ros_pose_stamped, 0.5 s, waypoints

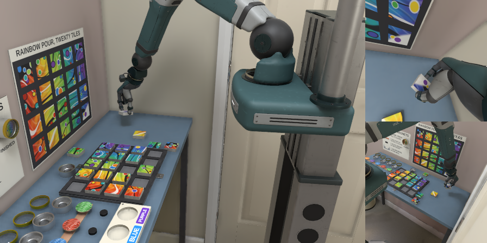R 557 -310 80, -5 20 -98, 70 -69 -17, 25, tips 15 19 124, 15 74 125, 7 45 64. Base. Camera 227 899 593, 7 -91 -41, -100 -9 2
pose: {position: {x: 0.5572, y: -0.3104, z: 0.0805}, orientation: {x: -0.920, y: -0.379, z: -0.016, w: 0.100}}
gripper: {position: 0.0253}
thumb: {thumb_x: 0.0149, thumb_y: 0.0192, thumb_z: 0.1240}
index: {index_x: 0.0153, index_y: 0.0745, index_z: 0.1251}
middle: {middle_x: 0.0065, middle_y: 0.0447, middle_z: 0.0635}
base: {forward: 0.0000, left: 0.0000, turn_left: 0.000}

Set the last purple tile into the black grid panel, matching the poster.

pose: {position: {x: 0.5058, y: -0.2433, z: 0.0974}, orientation: {x: -0.958, y: 0.005, z: -0.062, w: 0.281}}
gripper: {position: 0.0099}
thumb: {thumb_x: 0.0162, thumb_y: 0.0299, thumb_z: 0.1224}
index: {index_x: 0.0163, index_y: 0.0644, index_z: 0.1236}
middle: {middle_x: 0.0066, middle_y: 0.0447, middle_z: 0.0634}
base: {forward: 0.0002, left: 0.0000, turn_left: 0.000}
